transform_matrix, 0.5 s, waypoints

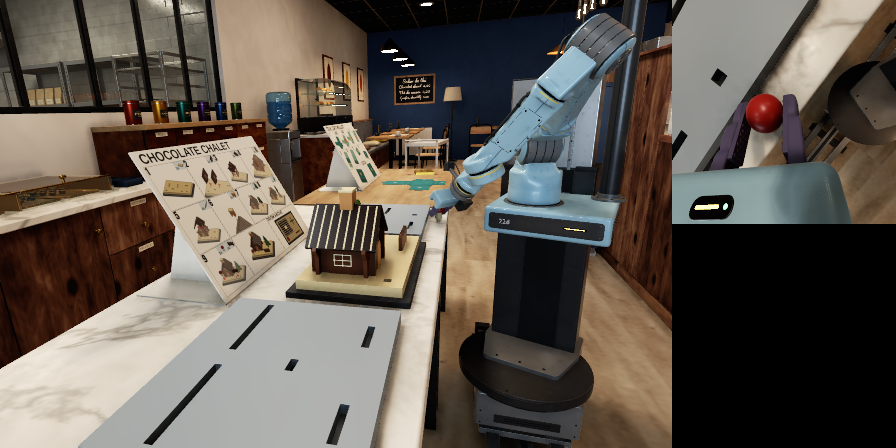R 319 -182 852, -29 -65 -70, -91 41 0, 32. Base. Camera 1379 256 1132, -76 -59 -27, -60 80 -5
matrix: -0.292 -0.912 -0.288 0.319 -0.642 0.410 -0.648 -0.182 0.709 -0.005 -0.705 0.852; gripper: 0.032
base: 0.000 0.000 0.000

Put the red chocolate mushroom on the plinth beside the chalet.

matrix: -0.271 -0.929 -0.253 0.335 -0.672 0.370 -0.641 -0.176 0.689 -0.004 -0.725 0.871; gripper: 0.030
